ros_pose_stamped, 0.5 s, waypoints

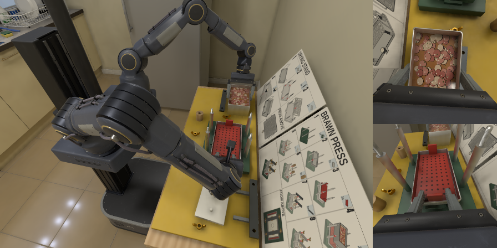R 527 -91 63, -1 82 -57, 100 2 0, 48. L 559 299 63, 1 -42 -91, -100 -1 0, 104. Base. Camera 514 -541 665, -20 69 -70, 97 24 -5
right_pose: {position: {x: 0.5275, y: -0.0913, z: 0.0627}, orientation: {x: -0.621, y: -0.633, z: -0.324, w: 0.329}}
right_gripper: {position: 0.0476}
left_pose: {position: {x: 0.5594, y: 0.2994, z: 0.0625}, orientation: {x: 0.692, y: -0.688, z: 0.156, w: 0.151}}
left_gripper: {position: 0.1040}
base: {forward: 0.0000, left: 0.0000, turn_left: 0.000}

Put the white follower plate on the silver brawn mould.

right_pose: {position: {x: 0.5235, y: -0.1263, z: 0.0759}, orientation: {x: -0.625, y: -0.627, z: -0.326, w: 0.330}}
right_gripper: {position: 0.0536}
left_pose: {position: {x: 0.5553, y: 0.2828, z: 0.0940}, orientation: {x: 0.695, y: -0.685, z: 0.154, w: 0.151}}
left_gripper: {position: 0.0940}
base: {forward: 0.0001, left: -0.0004, turn_left: -0.001}
